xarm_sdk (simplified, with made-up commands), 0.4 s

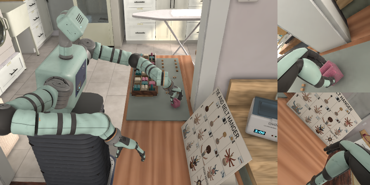R 416 -419 144, 0 0 -100, 100 0 0, 81, tips 13 -10 103, 18 89 104, 3 90 105. L 624 83 45, 0 -1 -100, -80 -61 0, 35, tips 13 -15 105, 18 -63 105, 3 -63 105. Base. Camera 516 -1000 849, -8 82 -57, 100 8 -3
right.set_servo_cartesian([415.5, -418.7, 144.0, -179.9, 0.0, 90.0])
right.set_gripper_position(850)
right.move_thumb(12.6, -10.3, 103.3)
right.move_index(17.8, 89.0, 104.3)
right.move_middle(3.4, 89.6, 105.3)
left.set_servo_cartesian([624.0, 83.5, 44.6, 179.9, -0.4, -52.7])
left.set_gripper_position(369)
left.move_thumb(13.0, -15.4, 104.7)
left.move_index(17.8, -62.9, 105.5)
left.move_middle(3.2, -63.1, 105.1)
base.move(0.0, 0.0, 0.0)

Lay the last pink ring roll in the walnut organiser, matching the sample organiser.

right.set_servo_cartesian([415.7, -418.4, 144.0, -179.8, 0.0, 90.0])
left.set_servo_cartesian([624.7, 83.7, 71.3, 179.9, -0.4, -52.7])
left.set_gripper_position(171)
left.move_thumb(13.0, -23.5, 103.9)
left.move_index(17.8, -57.3, 104.8)
left.move_middle(3.2, -60.1, 105.2)
base.move(0.1, 0.1, 0.0)
